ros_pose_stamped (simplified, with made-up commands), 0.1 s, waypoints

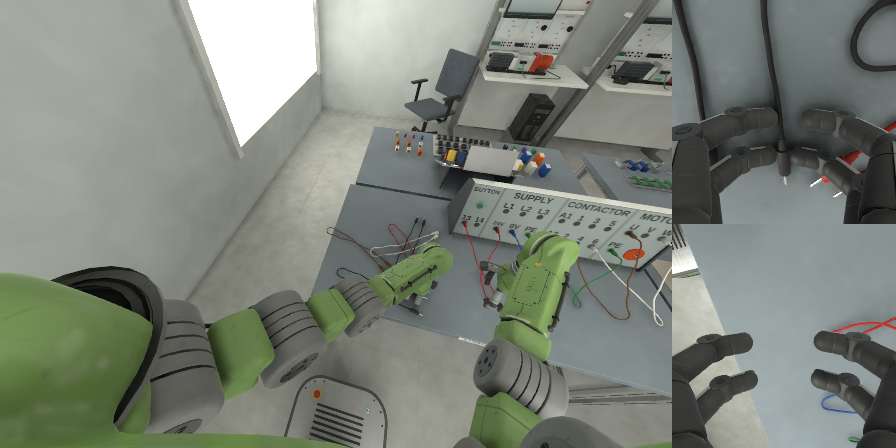R 499 -386 973, 0 0 -100, 98 -19 0, 47, tips 18 -31 131, 18 31 131, -18 31 131, -18 -31 131. L 502 -173 847, 0 0 -100, 97 -25 0, 18, tips 18 21 131, 18 -13 131, -18 -13 131, -18 13 131. Base. Head 14 50. Camera 108 17 1657, 62 16 -77, 25 -97 0
right_pose: {position: {x: 0.4989, y: -0.3857, z: 0.9729}, orientation: {x: 0.770, y: 0.638, z: -0.001, w: 0.002}}
right_gripper: {position: 0.0465}
right_thumb: {thumb_x: 0.0183, thumb_y: -0.0314, thumb_z: 0.1313}
right_index: {index_x: 0.0184, index_y: 0.0311, index_z: 0.1308}
right_middle: {middle_x: -0.0184, middle_y: 0.0307, middle_z: 0.1308}
right_ring: {ring_x: -0.0184, ring_y: -0.0312, ring_z: 0.1311}
left_pose: {position: {x: 0.5025, y: -0.1728, z: 0.8474}, orientation: {x: 0.789, y: 0.614, z: 0.000, w: 0.001}}
left_gripper: {position: 0.0176}
left_thumb: {thumb_x: 0.0182, thumb_y: 0.0205, thumb_z: 0.1306}
left_index: {index_x: 0.0184, index_y: -0.0131, index_z: 0.1305}
left_middle: {middle_x: -0.0184, middle_y: -0.0133, middle_z: 0.1307}
left_ring: {ring_x: -0.0184, ring_y: 0.0134, ring_z: 0.1307}
base: {forward: 0.0000, left: 0.0000, turn_left: 0.000}
head: {pan: 0.252, tilt: 0.875}

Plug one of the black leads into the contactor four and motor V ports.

right_pose: {position: {x: 0.4991, y: -0.3861, z: 0.9733}, orientation: {x: 0.767, y: 0.642, z: -0.002, w: 0.000}}
right_thumb: {thumb_x: 0.0184, thumb_y: -0.0314, thumb_z: 0.1313}
right_index: {index_x: 0.0184, index_y: 0.0312, index_z: 0.1307}
right_middle: {middle_x: -0.0184, middle_y: 0.0314, middle_z: 0.1306}
right_ring: {ring_x: -0.0184, ring_y: -0.0309, ring_z: 0.1312}
left_pose: {position: {x: 0.5022, y: -0.1717, z: 0.8470}, orientation: {x: 0.789, y: 0.614, z: 0.002, w: -0.001}}
left_gripper: {position: 0.0072}
left_thumb: {thumb_x: 0.0182, thumb_y: 0.0157, thumb_z: 0.1286}
left_index: {index_x: 0.0184, index_y: -0.0051, index_z: 0.1271}
left_middle: {middle_x: -0.0184, middle_y: -0.0052, middle_z: 0.1273}
left_ring: {ring_x: -0.0184, ring_y: 0.0051, ring_z: 0.1273}
base: {forward: -0.0003, left: 0.0005, turn_left: 0.000}
